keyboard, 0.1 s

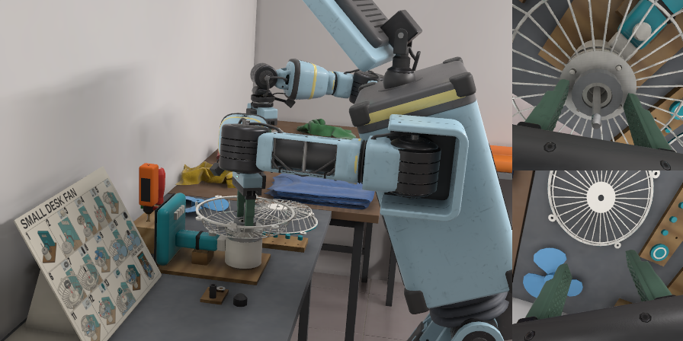R 37 503 2156, 0 100 0, 43 0 -90, 64. L 1 598 1777, 0 100 0, -27 0 96, 64. Base. Camera 734, 1 26 97, 100 -5 0

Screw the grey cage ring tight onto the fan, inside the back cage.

L> x15
